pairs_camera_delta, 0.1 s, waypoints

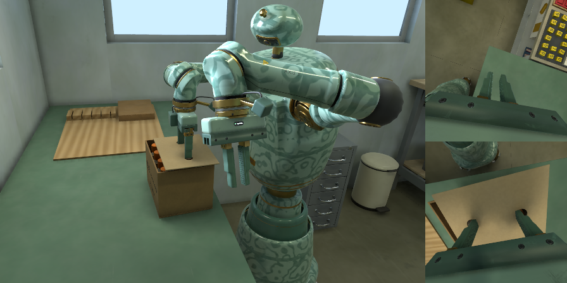R -85 17 971, -4 90 43, 31 42 -85, 81. L 49 72 608, 10 99 11, -94 13 -33, 16. Base. Camera 617, 4 -90 -43

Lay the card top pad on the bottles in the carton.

R: position x=-14 y=-1 z=+12 rotation rx=-0.3 ry=+0.6 rz=-0.4 grip=-3 | L: position x=+0 y=+0 z=+0 | base forward=+0 left=+0 turn_left=+0.0
